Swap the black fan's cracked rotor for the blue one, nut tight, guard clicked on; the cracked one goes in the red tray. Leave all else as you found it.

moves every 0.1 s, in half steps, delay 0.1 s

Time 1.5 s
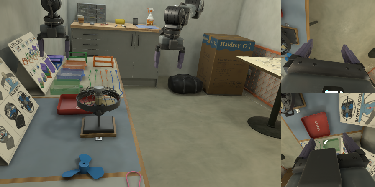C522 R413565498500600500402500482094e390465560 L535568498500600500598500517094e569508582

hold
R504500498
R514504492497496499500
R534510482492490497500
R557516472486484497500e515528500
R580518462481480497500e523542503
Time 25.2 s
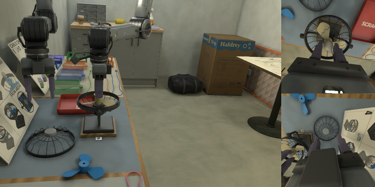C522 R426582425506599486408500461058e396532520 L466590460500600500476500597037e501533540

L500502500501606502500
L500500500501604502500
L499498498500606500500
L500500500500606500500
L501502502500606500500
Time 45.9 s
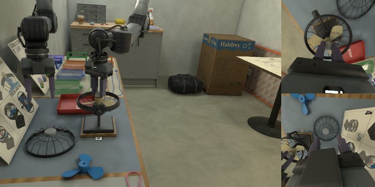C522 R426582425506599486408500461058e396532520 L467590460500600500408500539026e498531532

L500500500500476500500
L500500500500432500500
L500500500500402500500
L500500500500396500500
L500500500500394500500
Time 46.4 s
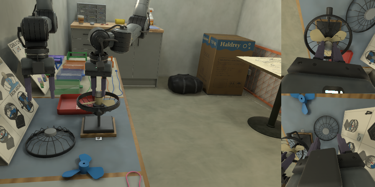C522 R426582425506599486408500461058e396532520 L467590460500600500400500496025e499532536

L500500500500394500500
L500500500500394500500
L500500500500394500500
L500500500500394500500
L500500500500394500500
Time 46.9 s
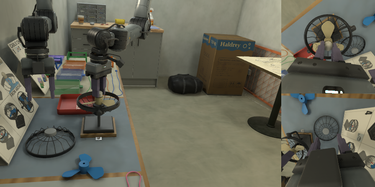C522 R426582425506599486408500461058e396532520 L466590460500600500459500409025e500533541

L500500500500394500500
L500500500502394499500
L500500500502392499500
L500500500500394500500
L501500502500394500500
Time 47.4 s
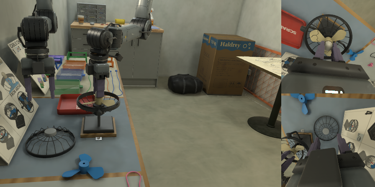C522 R426582425506599486408500461058e396532520 L466590460500600500548500412025e502534543

L500500500502394499500
L500500500502394499500
L500500500500394500500
L500500500500394500500
L500500500500394500500
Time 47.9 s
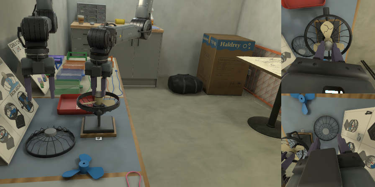C522 R426582425506599486408500461058e396532520 L467590460500600500600500505025e502534542

L500500500500394500500
L498500501500394500500e490494478
L498500501500394500500
L500500500500394500500
L500500500500394500500
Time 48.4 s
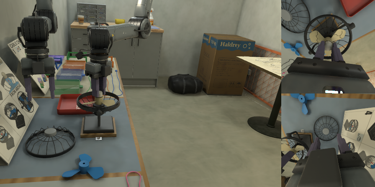C522 R426582425506599486408500461058e396532520 L467590460500600500549500587025e501533538

L500500500500394500500
L500500500500394500500e487494486
L500500500500394500500e496498495
L500500500500394500500e497500499
L500500500500394500500e500500500
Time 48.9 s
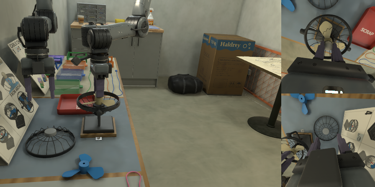C522 R426582425506599486408500461058e396532520 L467590460500600500461500592025e498531534

L500500500500394500500e501500502
L500500500500394500500e500500500
L500498500500416500500e502500499
L500496500500460500500
L500496500
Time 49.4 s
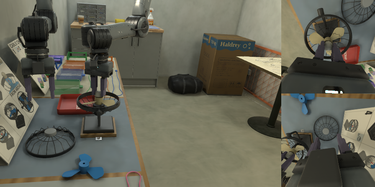C522 R426582425506599486408500461058e396532520 L467590460500600500402500522025e498531534

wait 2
L500500500
hold
R500500500500500500491 L500494500
L500488500
L502482504
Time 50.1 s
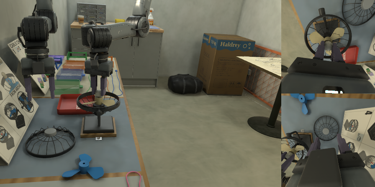C522 R426582425506599486408500461058e396532520 L466589460500600500402500518025e499531533

L503480510498500501500
R504500505 L508482525496502502500e544510519
R512500512500496500500 L515482546496506502500e561516539
R530500526500492500500 L523480567494508501500e579514549
R548500539500488500500 L525478584492510502500
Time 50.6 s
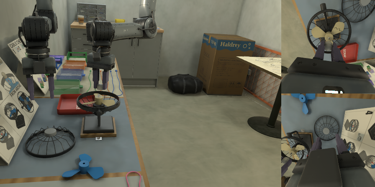C522 R427582426506599486408500460049e397532520 L468584465499600498402500520025e510533536

R561502553500486500500 L526476592490510503500
R571502561500482500500 L527476593491510504500
R578500565500480500500 L528474591491512504500
R579500567500480500500 L527474589490512503500
R578500565502480499500 L525476585492510502500
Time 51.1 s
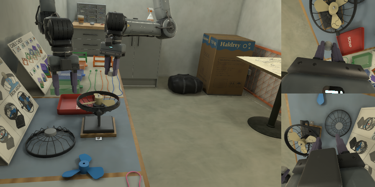C522 R442582439508599487414500449049e398534528 L475578487496599489404500529025e535532551

R579500567502480499500 L524478577493508503500
R573504560500482500500 L518482560495506503500
R564512554500486500500 L511488541496504502500
R544526537500490500500 L505494520
R519540517
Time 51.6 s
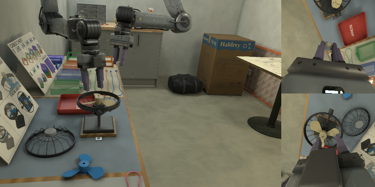C522 R464583458510599488425499433049e399535532 L481571508493598482407500537025e553525560

R502544504 L500500500500502500500
R499536498
R500526500 L500500500500500500500
R500514500
R498506501
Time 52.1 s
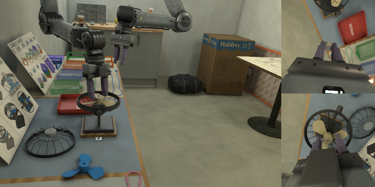C522 R467593460510599489427500432049e399535532 L481571509492598482407500537025e553525561

R500502500
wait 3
R500500500500500500460
R500500500500500500460
R500500500500500500460
hold
hold
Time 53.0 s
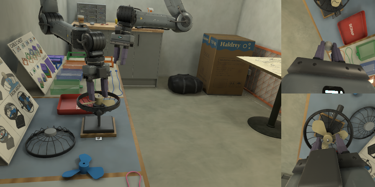C522 R466594460510599489427500432049e399535532 L481571509492598482407500537025e553525561

R500500500500500500460
hold
hold
R500494500
R500482500
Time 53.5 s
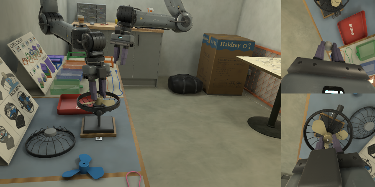C522 R466594460510599489427500432030e399535532 L481571509492598482407500537025e553525561

R500468500
R500456500
R495452504502498499500
R489456514
R475470536500496500500
